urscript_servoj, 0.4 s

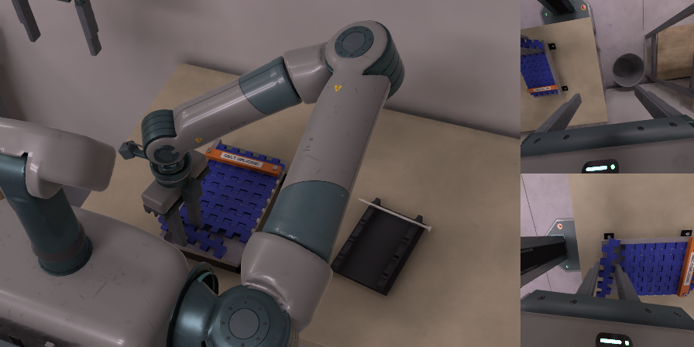R joints 106 6 -106 130 -87 69 42, 353 35 90, 0 1 -100, 98 -18 0, 36. L joints -32 134 38 103 125 -80 36, 548 359 311, 0 0 -100, 0 100 0, 128. Torso joints 703. Base. Camera -318 -479 1215, 57 30 -76, 38 -92 -8
servoj([1.8468, 0.1077, -1.8448, 2.2762, -1.5202, 1.2079, 0.7375]) # right
rq_move(182) # right
servoj([-0.5561, 2.3393, 0.6669, 1.7978, 2.1825, -1.3984, 0.6310]) # left
rq_move(0) # left
set_torso([0.703])
set_base([0.000, 0.000, 0.0000])

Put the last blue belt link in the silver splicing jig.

servoj([1.8324, 0.1497, -1.8637, 2.3179, -1.5460, 1.2162, 0.5523]) # right
rq_move(202) # right
servoj([-0.5562, 2.3385, 0.6663, 1.7976, 2.1818, -1.3987, 0.6302]) # left
set_base([0.000, 0.000, -0.0003])
